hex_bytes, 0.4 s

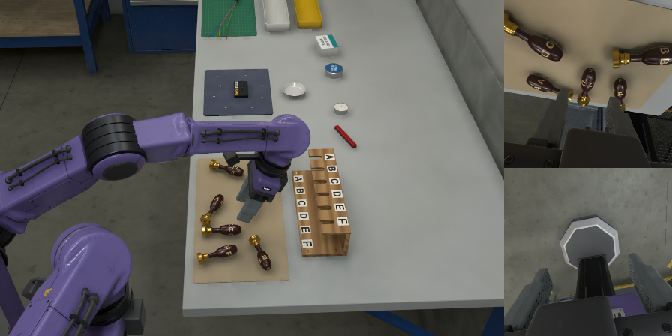R -182 758 434, 0 100 0, 1 0 -100, 94. L -13 931 879, -40 92 -2, 4 0 -100, 46. Base. Camera 1867, 0 68 73, 100 0 0

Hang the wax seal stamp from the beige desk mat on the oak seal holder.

8008008008008008000008127FF87C7FF7587FF81B800800800
